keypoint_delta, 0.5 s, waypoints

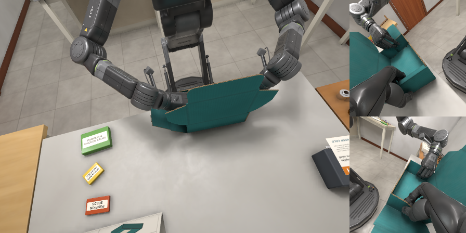R -44 615 381, 0 98 21, 99 -3 13, 0, tips 16 39 125, 24 50 126, 5 51 121, -10 31 79, -18 32 72. L 184 642 393, 4 100 1, 98 -4 18, 6, tips 14 -36 123, 21 -57 124, 4 -57 123, -12 -60 121, -27 -61 109. Base. Camera 1467, -11 87 48, 99 12 0

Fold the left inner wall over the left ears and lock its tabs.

R500508499497498506498499506t510531485i495484493m499483489r499501500l502501502 L490502494508498502521500504t502482493i499507498m500504499r500500500l500502500 B500500500
